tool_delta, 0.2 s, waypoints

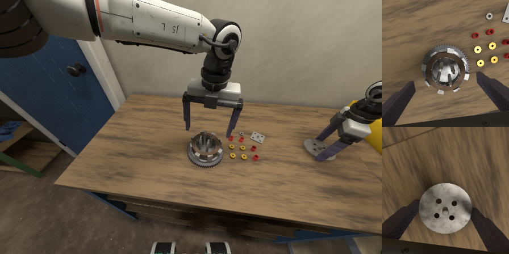R 534 437 305, 0 100 0, -57 0 -82, 107. L 58 318 298, 0 100 0, 97 0 -24, 128. Base. Head 0 46. Camera 455, 0 72 70, 100 0 0

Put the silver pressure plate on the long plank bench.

R499500508501499500514 L500500500500500500500 B500500500 E500499
